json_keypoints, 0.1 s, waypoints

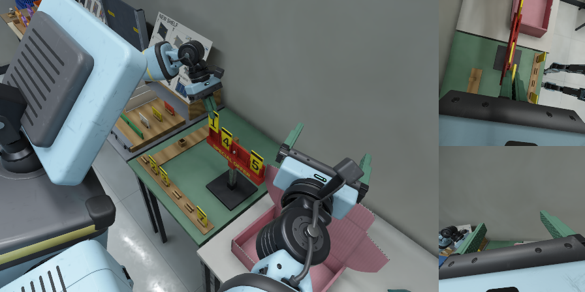R 513 -305 611, 89 44 -7, 43 -89 -13, 110. L 575 151 332, 6 -49 -87, -99 -12 0, 3. Base. Camera 157 -479 974, 40 56 -73, 82 -57 1
{"right": {"points": [405.5, -357.6, 618.8, 484.9, -246.6, 619.0, 540.9, -362.7, 602.1]}, "left": {"points": [567.7, 209.5, 436.5, 563.1, 149.2, 332.2, 586.1, 151.9, 332.2]}, "base": [0.0, 0.0, 0.000]}

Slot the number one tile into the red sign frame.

{"right": {"points": [405.7, -356.8, 618.9, 485.3, -245.9, 618.7, 541.0, -362.1, 601.5]}, "left": {"points": [569.4, 211.3, 434.4, 565.8, 151.0, 330.3, 585.7, 153.3, 330.2]}, "base": [0.1, 0.0, 0.000]}
